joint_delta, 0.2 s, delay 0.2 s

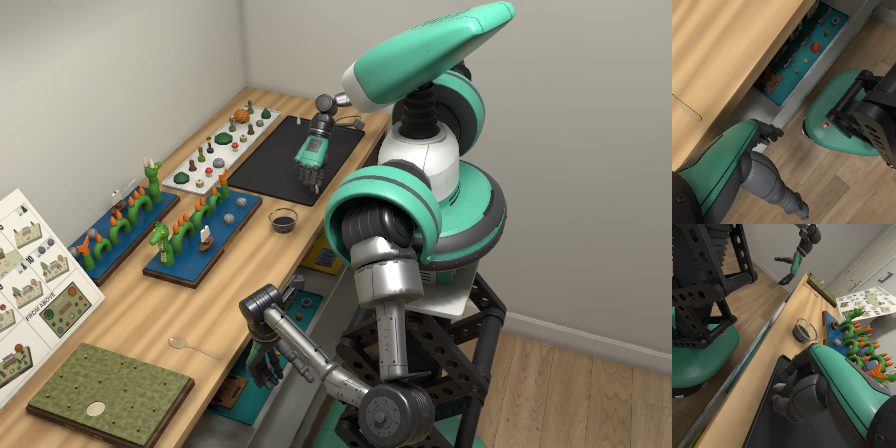R joints 29 82 -45 104 121 -63 -86, 363 -312 20, 0 6 -100, 2 100 6, 13, tips 15 27 124, 15 66 126, 7 44 74, -10 40 66, -22 39 60. L joints -34 45 9 140 45 -94 13, 181 268 -28, -61 10 -78, -74 26 61, 96, tips 15 12 123, 21 -106 124, 4 -106 125, -13 -107 122, -28 -104 102. Torso joints 292. Base. Camera -190 1032 1035, 27 -74 -62, -94 -35 1

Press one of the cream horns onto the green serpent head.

R500498499498499500499492t500505500i500494500m500500499l501501499 L501500499500500500500500 B500500500
